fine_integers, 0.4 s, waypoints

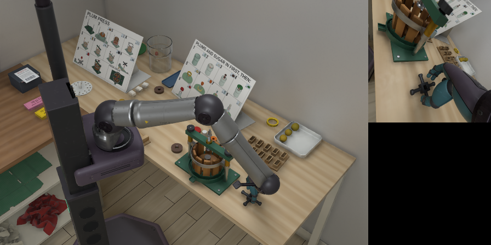R 511 -266 40, 0 1 -100, 39 92 1, 52, tips 15 13 124, 24 80 125, 6 80 125, -10 40 66, -21 39 59. Base. Camera -184 -1083 1391, 32 66 -68, 90 -43 1
51137,-26588,4031,6226,30761,131,5239,1481,1307,12430,2398,8044,12539,609,8047,12516,-983,3998,6582,-2143,3896,5940,0,0,0

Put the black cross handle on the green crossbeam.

51518,-26285,3292,6232,30793,7,5217,1475,1305,12434,2395,8054,12538,608,8074,12515,-987,3989,6575,-2072,3913,5929,-8,-30,-5
